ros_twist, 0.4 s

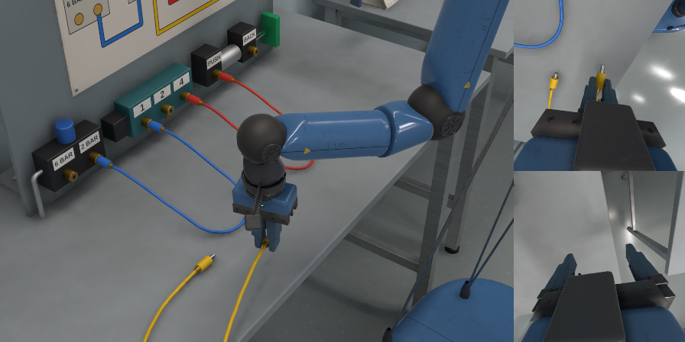R 580 -241 134, 9 0 -100, 0 -100 0, 94. L 251 546 66, 2 -8 -100, -95 -32 0, 14. Base. Camera -362 1274 955, 52 -60 -61, -76 -65 -1

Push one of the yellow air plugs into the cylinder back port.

right_twist: {linear: {x: 0.000, y: 0.000, z: 0.000}, angular: {x: 0.00, y: 0.00, z: 0.00}}
right_gripper: {position: 0.094}
left_twist: {linear: {x: 0.063, y: -0.197, z: 0.040}, angular: {x: 0.25, y: 0.13, z: 0.64}}
left_gripper: {position: 0.000}
cmd_vel: {linear: {x: 0.000, y: 0.000}, angular: {z: 0.000}}
